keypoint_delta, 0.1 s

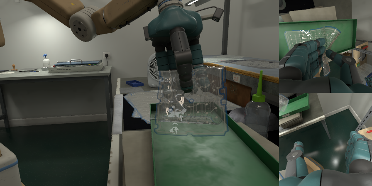R -390 132 78, 73 68 5, -17 25 -95, 156, tips 0 -96 181, 43 93 184, 14 93 184, -14 93 184, -43 93 184. L 102 100 478, 13 91 -39, -14 -37 -92, 0, tips 0 12 176, 43 -11 183, 14 -11 183, -14 -11 183, -43 -10 183. Camera 314, -1 24 97, 100 3 0

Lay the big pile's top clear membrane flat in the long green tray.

R500500500500500500500500499 L501519472496494488496496487t500485493i500510496m500510496r500510496l500510496
